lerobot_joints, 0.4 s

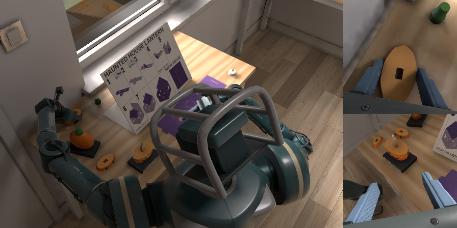R joints 35 39 -30 116 -87 77 -39, 403 -67 147, -1 82 -57, 100 1 -1, 70. L joints 79 35 -100 33 -52 51 -55, 688 355 17, 44 -35 -83, -62 -78 0, 55. Torso joints 308. Base. Camera -329 219 1139, 62 -19 -76, -28 -96 1
{"right_j1.pos": 34.7, "right_j2.pos": 38.9, "right_j3.pos": -29.9, "right_j4.pos": 115.6, "right_j5.pos": -86.5, "right_j6.pos": 77.1, "right_j7.pos": -39.0, "right_grip.pos": 63, "left_j1.pos": 79.2, "left_j2.pos": 35.2, "left_j3.pos": -100.0, "left_j4.pos": 32.6, "left_j5.pos": -52.4, "left_j6.pos": 50.7, "left_j7.pos": -55.4, "left_grip.pos": 50, "t1.pos": 308.4, "forward.pos": 0.0, "left.pos": 0.0, "turn_left.pos": 0.0}

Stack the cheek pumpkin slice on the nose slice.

{"right_j1.pos": 34.6, "right_j2.pos": 38.9, "right_j3.pos": -29.9, "right_j4.pos": 115.6, "right_j5.pos": -86.5, "right_j6.pos": 77.0, "right_j7.pos": -39.0, "right_grip.pos": 63, "left_j1.pos": 80.2, "left_j2.pos": 36.0, "left_j3.pos": -100.4, "left_j4.pos": 34.2, "left_j5.pos": -52.9, "left_j6.pos": 50.8, "left_j7.pos": -54.2, "left_grip.pos": 40, "t1.pos": 308.4, "forward.pos": 0.0, "left.pos": 0.1, "turn_left.pos": 0.0}
